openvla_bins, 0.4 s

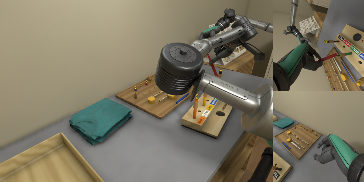R 401 -257 1030, -20 98 -5, -89 -16 43, 13, tips 15 27 124, 16 67 125, 6 43 74, -10 40 66, -21 39 60. L 338 -132 776, -44 49 76, -66 40 -64, 1, tips 15 -35 124, 16 -56 126, 7 -44 67, -10 -41 60, -21 -40 54. Base. Camera 489, -7 -87 -48

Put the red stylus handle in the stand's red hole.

128 128 128 128 128 128 34 128 128 128 128 128 128 128 128 128 128 128 128 128 128 128 160 142 146 164 97 162 0 128 128 128 128 128 128 128 128 128 128 128 128 128 128 128 128 128 128
